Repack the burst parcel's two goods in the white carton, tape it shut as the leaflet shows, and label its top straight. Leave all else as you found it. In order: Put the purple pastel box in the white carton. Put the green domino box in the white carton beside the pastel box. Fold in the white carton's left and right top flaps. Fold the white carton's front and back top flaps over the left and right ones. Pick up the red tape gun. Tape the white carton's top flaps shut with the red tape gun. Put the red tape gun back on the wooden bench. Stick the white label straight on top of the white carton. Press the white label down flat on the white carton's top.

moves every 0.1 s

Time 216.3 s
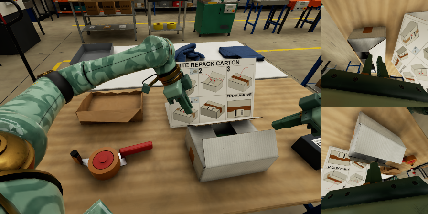C541 R582586328455582535439500421000e611547236 L524589346548587489524500597014e429560337 E538541

L479509493500529500500
L479509493500530500507
L478510493500530500500
L479510494500529500506
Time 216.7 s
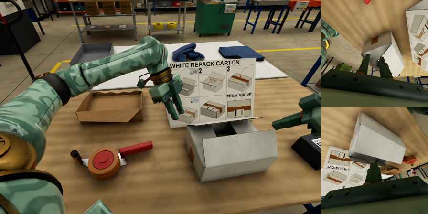C541 R582586328455582535439500421000e611547236 L515593343539587469563499577027e427561336 E538541

L478509494501529501500
L478509494501530501506
L478509495500530500500
L477509496500529500507
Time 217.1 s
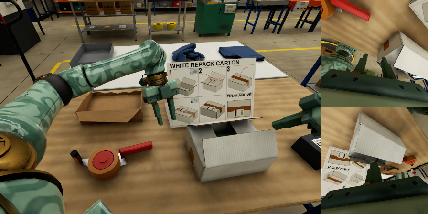C541 R582586328455582535439500421000e611547236 L505597341522587456591499542039e428562336 E538541

L477509496501529501500
L477509495501529501506
L477509496500529500500
L477509497500529500505
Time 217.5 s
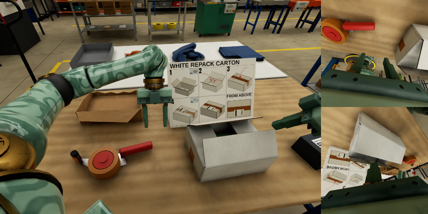C541 R582586328455582535439500421000e611547236 L495602339501588452600498499052e429562336 E538541

L477509498501529501500e501492502
L478509498501529501500e499486503
L478508498500529500500e498485503
L477509498500529500500e496487502
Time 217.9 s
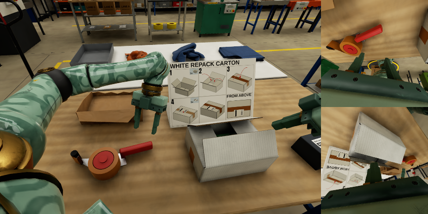C541 R582586328455582535439500421000e611547236 L486606339480588457590499456057e428558337 E538541

L477509499501529500500e496489501
L478508499501529500503e496492500
L478508500500529501500e495495499
L479509500500530501500e493498498
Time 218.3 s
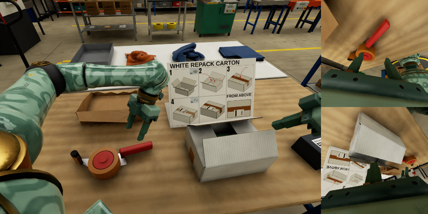C541 R583586328455582535439500421000e611547236 L476610338463588471562500422060e426554337 E538541

L480509500501529500500e491498497
L481508500500527500500e489502495
L488504500500517500500
hold
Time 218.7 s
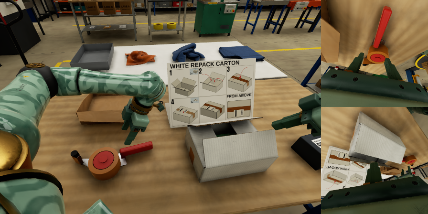C541 R583586328455582535439500421000e611547237 L469614339455588486529500404060e422555335 E538541

hold
hold
L500515498
L499530497
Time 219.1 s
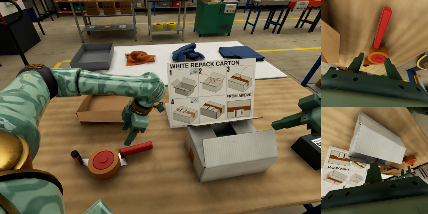C541 R583586328455582535439500421000e610547237 L469616339455588487529500404060e422556335 E538541

L497535497
L496533497
L495530497
L495528498
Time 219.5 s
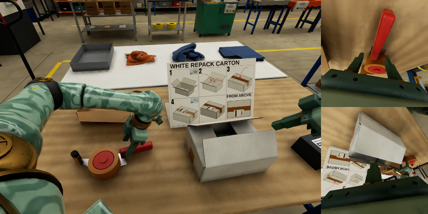C541 R583586328455582535439500421000e611547236 L467631337455588486530500404060e422564333 E538541

L495525499501501500500
L496521499
L498511498
L499503499
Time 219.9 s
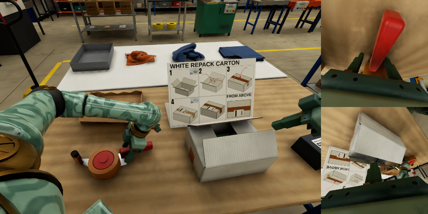C541 R583586328455582535439500421000e611547236 L466640337455588487529501404060e423569331 E538541

hold
L500499500500500500460
L500499500500500500460
L500500499500500500460
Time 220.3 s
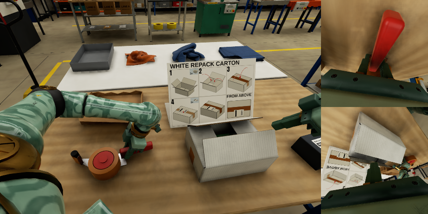C541 R583586328455582535439500421000e611547236 L466640337455588487529501404022e423569331 E538541

L499500500500500500478
L499500500
hold
hold
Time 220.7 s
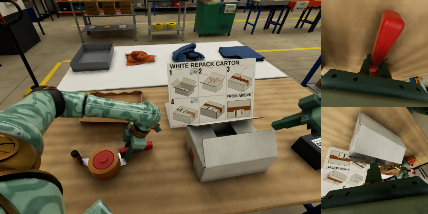C541 R583586328455582535439500421000e610547236 L466640337455588486529500404022e422569332 E538541

L500486500
L500471500
L500461499
L501455499
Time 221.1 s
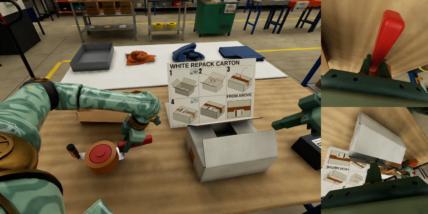C541 R583586328455582535439500421000e611547236 L466627337456589488529501404022e420563333 E538541

L502452500
L501454500
L500470499
hold
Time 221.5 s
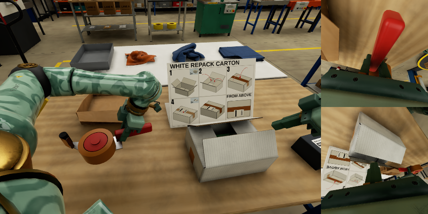C541 R583586328455582535439500421000e611547236 L466612337456589488529501404022e419554334 E538541

hold
hold
L500498499499500501500
L500498499 B500496503
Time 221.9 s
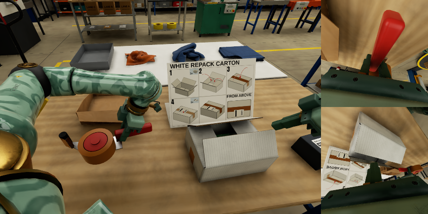C541 R583586328455582535439500421000e611547236 L466612337456589487529501404022e419554334 E538541

B500488509
B499479517
B499471523
B499463529
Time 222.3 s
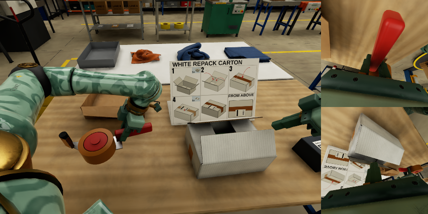C541 R583586328455582535439500421000e609547236 L466612337456589487529500404022e419554336 E538541

B500457534
B500451539
B500446543
B500442547
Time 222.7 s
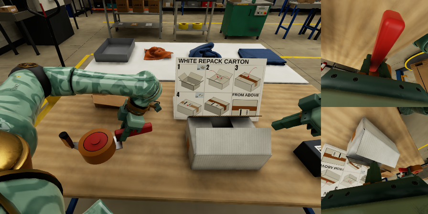C541 R583586328455582535439500421000e611547236 L466612337456589487529500404022e419554334 E538541

B500439548
B500437549
B500437550
B500438550
